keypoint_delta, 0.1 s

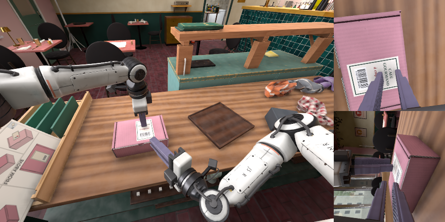R -48 400 265, -61 16 78, 4 98 -18, 13. L -107 415 391, -3 99 12, -22 -13 97, 27. Base. Head -12 42. Camera 510, 0 67 74, 100 0 0

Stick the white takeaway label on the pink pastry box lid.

R506497497500500500500500500 L507497466504505484504498483 B500500500
